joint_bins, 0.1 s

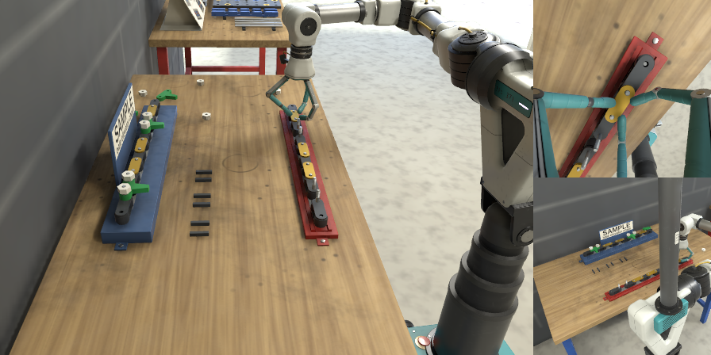R joints 77 98 -72 106 -88 88 15, 382 -500 19, 1 1 -100, -99 10 -1, 28, tips 0 -18 165, 19 10 165, -18 10 166. Torso joints 272. Base. Camera 713 795 666, -16 -83 -53, -98 17 3

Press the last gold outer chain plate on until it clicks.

128 128 128 128 128 128 128 19 128 128 128 127 128 127 129 128 127 128 128 128 128
